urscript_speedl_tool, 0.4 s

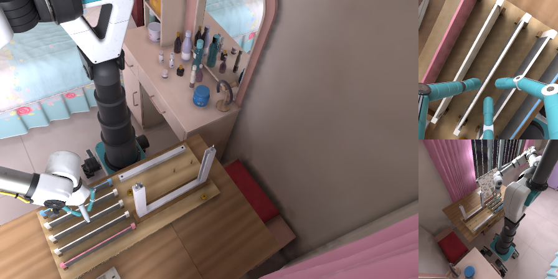R -269 1006 320, 1 100 -8, -56 7 82, 24, tips 0 -19 200, 16 9 199, -15 9 199. Base. Camera 1109, 13 83 54, 99 -15 0

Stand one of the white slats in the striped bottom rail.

speedl(in_tool([0.000, 0.001, 0.005, 0.00, 0.00, 0.00]), a=5)
rq_move(220)
set_thumb([0.000, 0.000, 0.000])
set_index([0.000, 0.000, 0.000])
set_middle([0.000, 0.000, 0.000])
set_base([0.000, 0.000, 0.000])
